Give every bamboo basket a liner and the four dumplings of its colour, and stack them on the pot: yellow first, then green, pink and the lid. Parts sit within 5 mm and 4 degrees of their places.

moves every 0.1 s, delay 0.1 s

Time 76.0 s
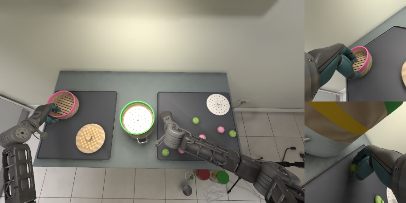C569 R517699295521598506466501594029t515524624i524567625m506568625r490540564e597633230 L373682300500599515499515401034t515478624i521429625m504428625r487428622e402637186 E500569

R500487500
R500476500r500500497
R500464500500498500500
R499455501500492500500r500501497
R498451500500486500500e518482514
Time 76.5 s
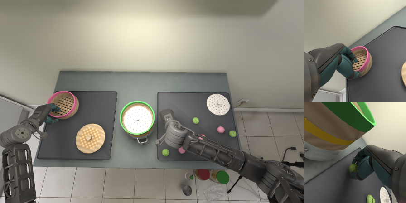C569 R517687295520598507464501593028t515524624i524567625m506568625r490540559e599631231 L373682300501599515499515401034t515478624i521429625m504428625r487428622e402637186 E500569

R498451500500483500500e519479516
R497453500500482500500r500501498e518479516
R495454500500481500500
R491455501500481500500
R483458502499481500500r500502499
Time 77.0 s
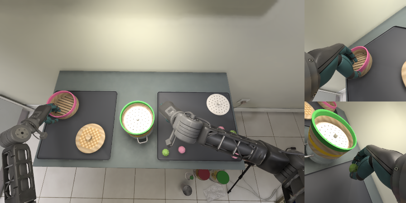C569 R515661295517598513436501577028t515524624i524567625m506568625r490542556e608621239 L373682300501599515499515401034t515478624i521429625m504428625r487428622e402637186 E500569

R475464504499481500500
R466473506500481500500
R459483507500481500500
R455493507500482501500
R456502507500483501500
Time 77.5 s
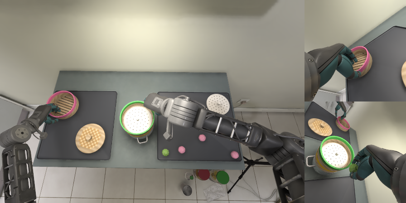C569 R498646298512598518414501551028t515524624i524567625m506568625r490544555e601616252 L373682300500599515499515401034t515478624i521429625m504428625r487428622e402637186 E500569

R466520505500487500500
R478536504500493500500
R490541501500497501500
R498535500500499501500
R501524500
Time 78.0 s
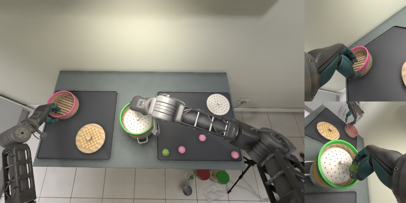C569 R485660300508598519407501536028t515524624i524567625m506568625r490544555e589620256 L373682300500599515499515401034t515478624i521429625m504428625r487428622e402637186 E500569

R500515501
R500507500
R500502500
hold
hold
R500500500t501509498i499495499m500495498
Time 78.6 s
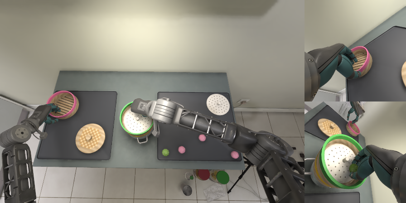C569 R485666300508598519407500536028t515524624i524567625m506568625r490544555e589622254 L373682300500599515499515401034t515478624i521429625m504428625r487428622e402637186 E500569

R500501500t500503500i500498500m500498500
Rt500499500i500501500m500501500
R500499500t500497500i500503500m500504500
R500493500t500495500i500505500m500506500
R500485500t500487500i500515500m500514500r500498504e501493506
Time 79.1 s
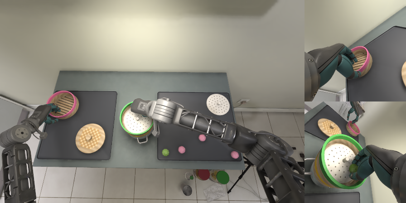C569 R485666300508598519407500536033t515521624i524569626m507570625r490544555e589622254 L373682300500599515499515401034t515478624i521429625m504428625r487428622e402637186 E500569

R500473500t500491500i500513500m500511500r500499505
R502463498500499500500i500509500r500499505
R509462487500496500500r500499506
R518467474500492499500
R525482462500486499500r500499504
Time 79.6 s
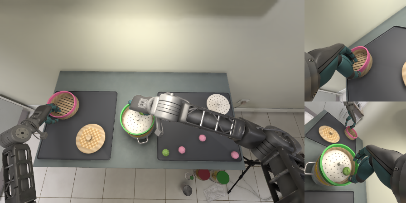C569 R488650297507598520405500532055t515512624i524582626m507582625r490541562e592618257 L373682300500599515499515401034t515478624i521429625m504428625r487428622e402637186 E500569

R529496456500482500500r500499503
R530506453499480500500
R530511454499480500500
R528520458499480499500
R525528462499480499500
